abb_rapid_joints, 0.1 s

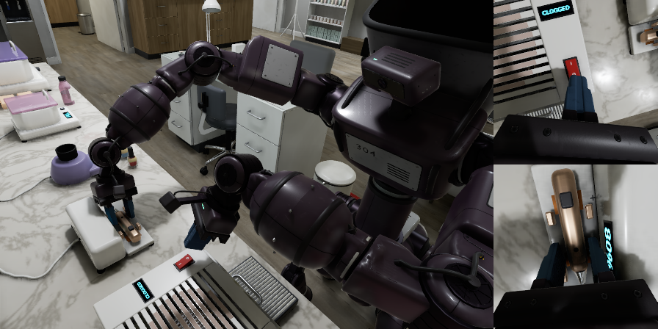R joints -47 146 44 65 -23 53 -101, 789 -400 38, 8 36 -93, 100 0 9, 34. L joints 115 32 -67 92 -120 83 61, 740 -119 150, 45 -19 -87, -40 -92 0, 0. Torso joints 97. Camera 949 224 612, -58 -59 -57, -74 67 5
T_ROB_R: MoveAbsJ [-47.2,145.8,43.7,65.4,-22.7,53.2,-101.2], vmax, fine, tool0;
T_ROB_R: g_MoveTo 34.3;
T_ROB_L: MoveAbsJ [115.5,32.3,-66.7,92.0,-119.8,82.9,60.5], vmax, fine, tool0;
T_ROB_L: g_MoveTo 0.0;
Set_torso [96.8];

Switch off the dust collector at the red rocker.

T_ROB_R: MoveAbsJ [-46.6,145.6,43.5,65.7,-22.9,53.4,-100.9], vmax, fine, tool0;
